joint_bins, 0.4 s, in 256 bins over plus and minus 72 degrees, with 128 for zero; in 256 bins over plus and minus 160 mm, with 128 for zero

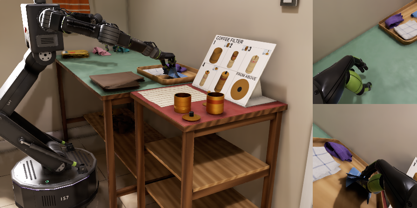R joints 74 52 -95 81 23 -21 69, 664 -284 846, 41 8 -91, 90 15 41, 0, tips 16 40 124, 25 54 125, 6 55 125, -10 43 56, -22 42 51. L joints 84 61 -89 113 65 -63 62, 485 222 900, -13 -17 -98, -99 -1 13, 39, tips 15 -20 124, 24 -73 126, 6 -74 125, -10 -40 66, -21 -39 59. Torso joints 378. Base. Camera -235 -1905 1243, 42 85 -31, 89 -45 -1

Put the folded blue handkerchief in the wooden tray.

127 128 129 129 127 127 129 0 128 128 128 128 128 128 128 128 128 128 128 128 128 128 128 128 128 128 128 128 128 128 104 128 128 128 128 128 128 128 128 128 128 128 128 128 128 128 128 128 128 128
